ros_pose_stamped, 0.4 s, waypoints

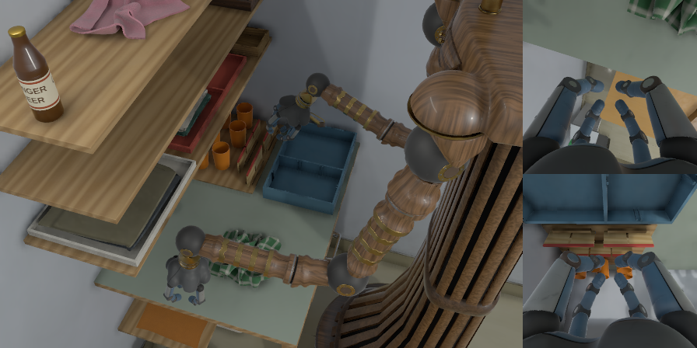R 572 -389 207, 50 -3 -87, 65 67 35, 33, tips 0 -27 179, 26 0 178, 0 26 178, -26 0 178. L 675 317 151, 17 -1 -98, -54 -84 -9, 37, tips 0 28 179, 28 0 179, 0 -28 179, -29 0 179. Base. Camera 206 1070 1594, 19 -65 -74, -96 -27 -2
right_pose: {position: {x: 0.5721, y: -0.3891, z: 0.2072}, orientation: {x: 0.394, y: 0.882, z: 0.092, w: 0.242}}
right_gripper: {position: 0.0329}
right_thumb: {thumb_x: 0.0000, thumb_y: -0.0266, thumb_z: 0.1790}
right_index: {index_x: 0.0259, index_y: 0.0000, index_z: 0.1785}
right_middle: {middle_x: 0.0000, middle_y: 0.0259, middle_z: 0.1784}
right_ring: {ring_x: -0.0260, ring_y: 0.0000, ring_z: 0.1784}
left_pose: {position: {x: 0.6750, y: 0.3171, z: 0.1510}, orientation: {x: -0.954, y: 0.286, z: -0.085, w: 0.021}}
left_gripper: {position: 0.0372}
left_thumb: {thumb_x: 0.0000, thumb_y: 0.0283, thumb_z: 0.1785}
left_index: {index_x: 0.0285, index_y: 0.0000, index_z: 0.1788}
left_middle: {middle_x: 0.0000, middle_y: -0.0285, middle_z: 0.1788}
left_ring: {ring_x: -0.0285, ring_y: 0.0000, ring_z: 0.1787}
base: {forward: 0.0000, left: 0.0000, turn_left: 0.000}

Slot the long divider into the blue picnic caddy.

right_pose: {position: {x: 0.6749, y: -0.3981, z: 0.1377}, orientation: {x: 0.402, y: 0.893, z: 0.070, w: 0.191}}
right_gripper: {position: 0.0330}
right_index: {index_x: 0.0262, index_y: 0.0000, index_z: 0.1786}
right_middle: {middle_x: 0.0000, middle_y: 0.0263, middle_z: 0.1786}
right_ring: {ring_x: -0.0263, ring_y: 0.0000, ring_z: 0.1786}
left_pose: {position: {x: 0.6740, y: 0.3169, z: 0.1520}, orientation: {x: -0.954, y: 0.286, z: -0.085, w: 0.021}}
left_gripper: {position: 0.0376}
left_thumb: {thumb_x: 0.0000, thumb_y: 0.0284, thumb_z: 0.1785}
left_index: {index_x: 0.0289, index_y: 0.0000, index_z: 0.1792}
left_middle: {middle_x: 0.0000, middle_y: -0.0290, middle_z: 0.1792}
left_ring: {ring_x: -0.0290, ring_y: 0.0000, ring_z: 0.1792}
base: {forward: 0.0002, left: 0.0001, turn_left: 0.000}
